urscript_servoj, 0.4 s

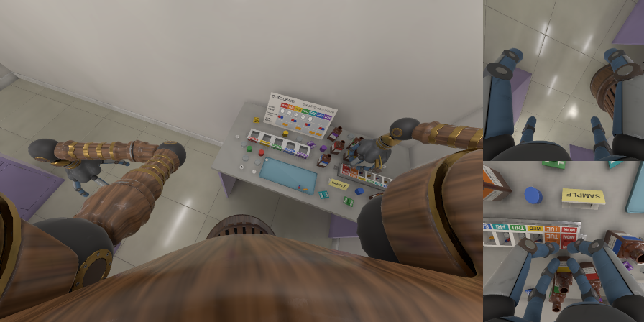R joints 92 98 -129 111 83 -51 -3, 414 -624 88, 0 0 -100, 93 37 0, 30, tips 0 -25 178, 24 -1 178, -1 24 178, -25 1 178. L joints -7 47 87 104 -48 -101 42, 436 650 72, 0 1 -100, 69 -73 0, 195, tips 0 110 179, 110 0 179, 0 -110 179, -110 0 179. Torso joints 422. Camera 97 -8 846, 44 -3 -90, -8 -100 0
servoj([1.5975, 1.7135, -2.2531, 1.9408, 1.4514, -0.8867, -0.0443]) # right
rq_move(216) # right
set_thumb([0.000, -0.025, 0.178]) # right
set_index([0.024, -0.001, 0.178]) # right
set_middle([-0.001, 0.024, 0.178]) # right
set_ring([-0.025, 0.001, 0.178]) # right
servoj([-0.1261, 0.8259, 1.5211, 1.8198, -0.8434, -1.7714, 0.7326]) # left
rq_move(0) # left
set_thumb([0.000, 0.110, 0.179]) # left
set_index([0.110, 0.000, 0.179]) # left
set_middle([0.000, -0.110, 0.179]) # left
set_ring([-0.110, 0.000, 0.179]) # left
set_torso([0.422])

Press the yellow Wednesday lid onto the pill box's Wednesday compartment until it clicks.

servoj([1.4873, 1.7699, -2.1672, 2.0123, 1.5017, -0.9516, 0.0566]) # right
rq_move(215) # right
set_thumb([0.000, -0.025, 0.179]) # right
set_index([0.026, 0.000, 0.179]) # right
set_middle([0.000, 0.026, 0.179]) # right
set_ring([-0.026, 0.000, 0.179]) # right
servoj([-0.1271, 0.8257, 1.5216, 1.8214, -0.8431, -1.7721, 0.7320]) # left
